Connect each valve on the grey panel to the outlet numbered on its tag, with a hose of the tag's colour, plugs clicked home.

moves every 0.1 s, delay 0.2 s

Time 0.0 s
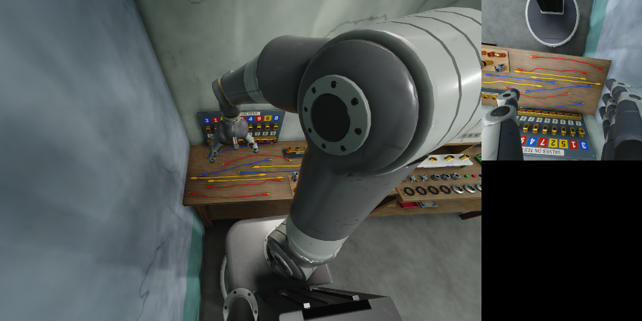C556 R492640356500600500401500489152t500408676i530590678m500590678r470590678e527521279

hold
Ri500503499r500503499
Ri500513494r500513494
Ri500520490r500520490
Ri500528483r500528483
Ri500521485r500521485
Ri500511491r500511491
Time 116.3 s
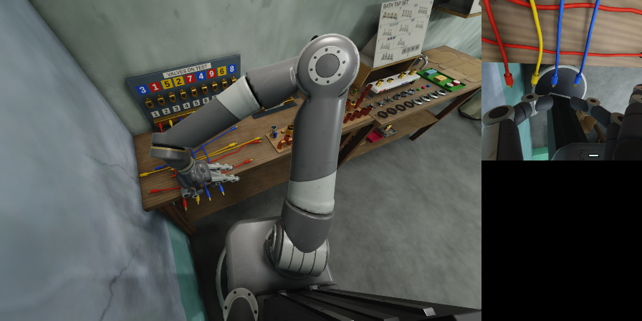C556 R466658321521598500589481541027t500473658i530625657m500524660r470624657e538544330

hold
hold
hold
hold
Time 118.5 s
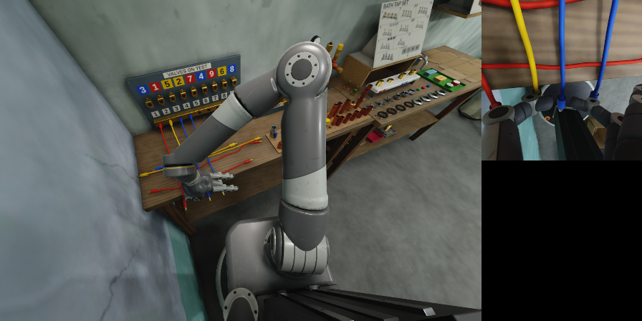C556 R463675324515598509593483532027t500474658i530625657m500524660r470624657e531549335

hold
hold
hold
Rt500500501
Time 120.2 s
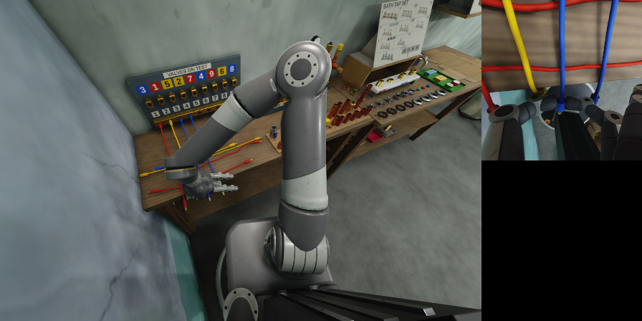C556 R463676325514598512593483532011t500481659i530625657m500515661r470624657e531548334

R500477502500499500500t500509496i500492506m500486493r500492506
R497469504500494499500t500505498i500492506m500491496r500492506e513489488
R493462507499488498500i500492505r500492506e512490488
R489460512498481497500t500507497m500488494r500492505e508491489
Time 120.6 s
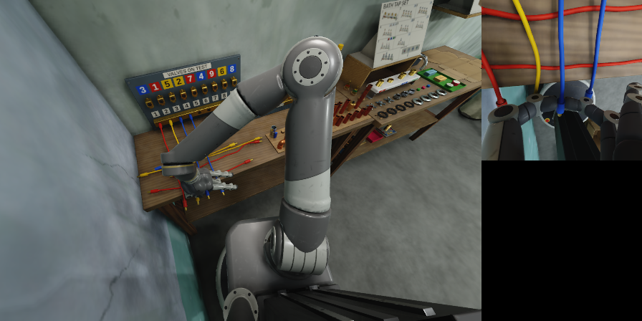C556 R463669325513598512593483532008t500482657i530616664m500513659r470617663e534545330

R485460516498475496500t500508496m500486492r500492505e503493492
R483461517498472496500t500509495m500484491r500492505
R483462517498471495500t500511495i500505497m500483490r500492505
R484463518499471495500t500512494m500481489r500494503
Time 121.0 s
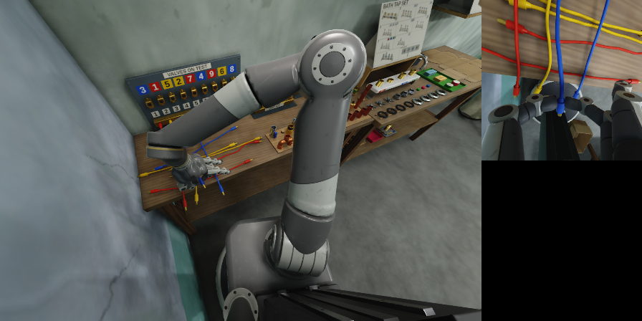C556 R458652330514598514580481557009t500481657i530603673m500513659r470607670e538541326

R483467518500471495500e494497496
R483477517501471495500e491501501
R483487517501471495500r500497501
R483495518501472495500
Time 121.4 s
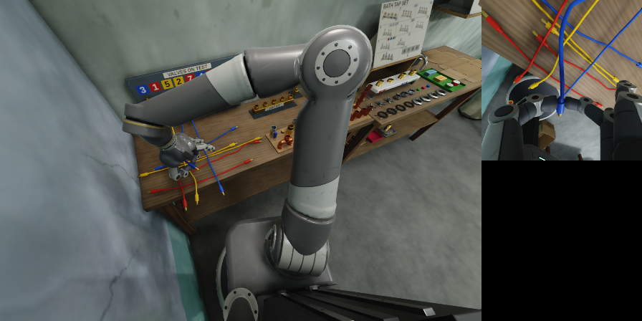C556 R451636338513597518546478586008t500482657i530607671m500513659r470599675e536538323

R483499518502472496500
R483500517503471496500r500498501e493505507
R484500517503471497500e496506507
R484499517503472497500e498505506
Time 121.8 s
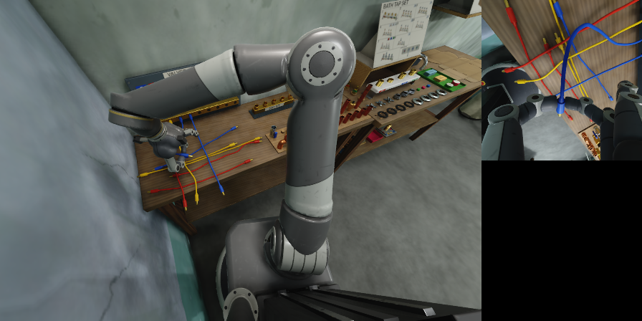C556 R444632346511596525503475597008t500482657i530608671m500513659r470596676e531540324

R484498517504472497500e499504505
R483497517504471498500e502504506
R483496517504471499500e505505506
R484495517505472499500e507506507
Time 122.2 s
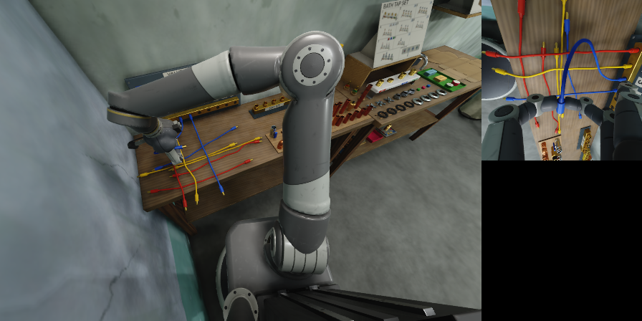C556 R436632354503594533460471587008t500482657i530608671m500513659r470595676e529542327

R484495516505472499500
R484494517505472500500
R484494518504472501500
R484491517504471501500e514513514
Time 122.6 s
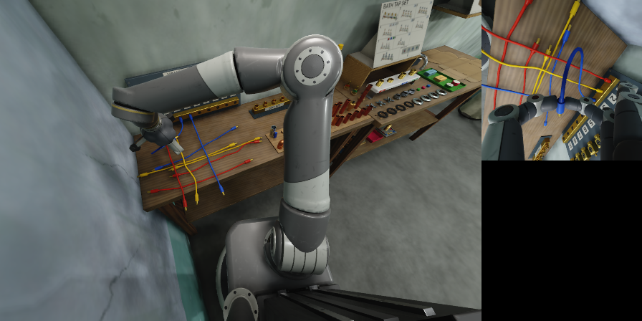C556 R428630361490592537426468559008t500482657i530608671m500513659r470595676e532545331

R484489517505471502500e514515515
R483486518505472503500e514517515
R483485518504472503500e512520517
R484486518504472503500e510522518
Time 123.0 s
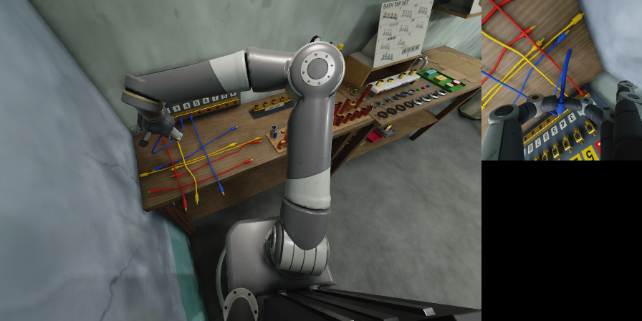C556 R421626369473590535409464520008t500482657i530608671m500513659r470595676e537550336

R484486518503472503500e506524519
R484491519502477503500e500524518
R484498522502483503500e494523516
R486506524502491502500e489520513
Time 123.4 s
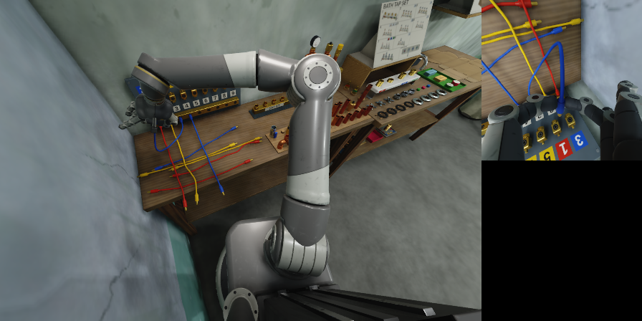C556 R413620377456586525411461478008t500482657i530608671m500513659r470595676e541559344

R488511525501497501500
R491511520
R494508513t500508496i500499500m500485491r500499500
R498503506t500506497m500487493
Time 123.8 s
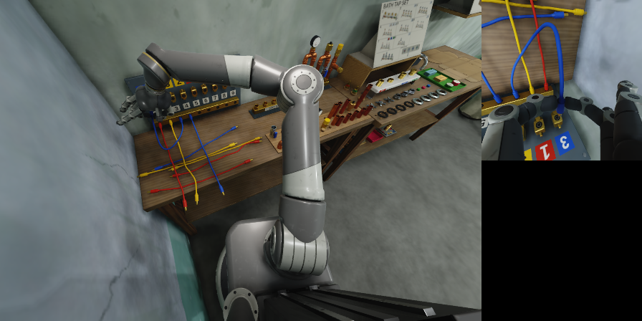C556 R406621387450585518417459463008t500482657i530608671m500513659r470595676e536568349

Rt500504498m500491495r500499500
Ri500496502
R500499500i500494503r500501500
Ri500494503
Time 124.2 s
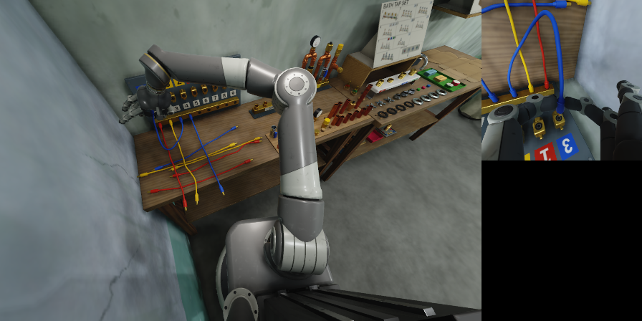C556 R405623391450585519417459463009t500481657i530606671m500513659r470593677e534570351

Ri500495503
Ri500495502
hold
hold
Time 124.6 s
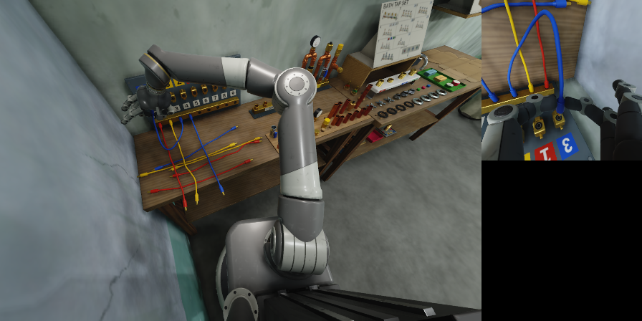C556 R405623391450585519417459463009t500481657i530599675m500513659r470594677e534570350

R497502507499499499500i500498501
R493503514497498499500
R489506521496497499500
R487506524496497498500
R488507521497498498500
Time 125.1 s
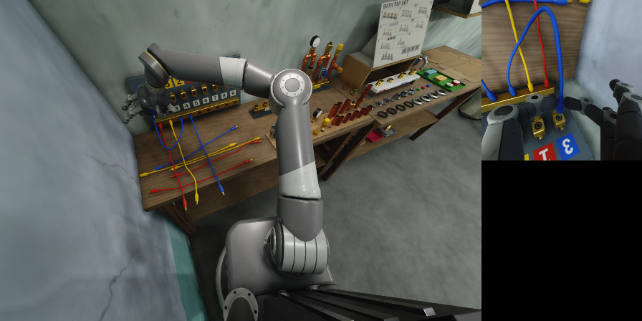C556 R403624394451586516417459462009t500481657i530595676m500513659r470594677e531571351

R489506515t500506498m500490494
R493505511t500505498m500491495
R494504509
R495503507e493508502
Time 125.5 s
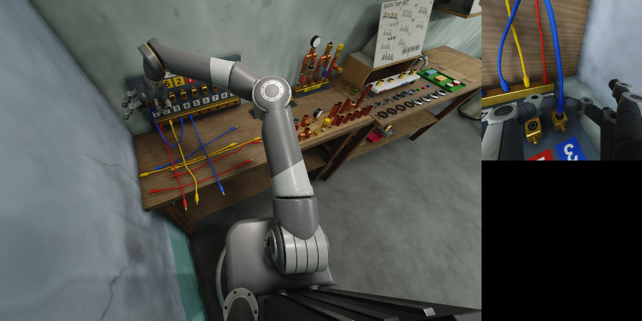C556 R398627403452587510417460461009t500481657i530595677m500513659r470594677e520577353

R496502505
R498501506m500490494
R498500508t500507497m500488493
R497499509t500508497m500486492
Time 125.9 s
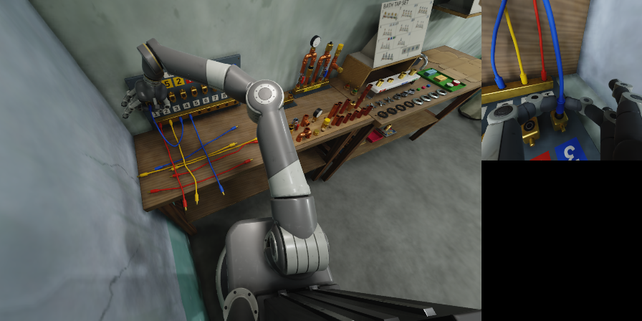C556 R396628406452587511417459461009t500481657i530595677m500513659r470594677e516580354

R497500507500499500500t500509496m500484491
Rt500511496m500483490
Rt500512495m500481489
hold
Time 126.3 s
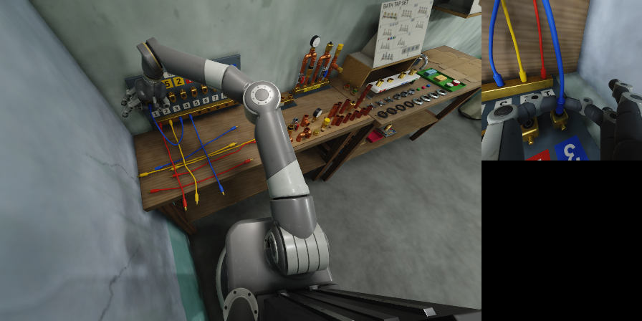C556 R395628407452587510417459461008t500481657i530595677m500513659r470594677e514580354

hold
R498500507
R497500509
R497500511
R496501513
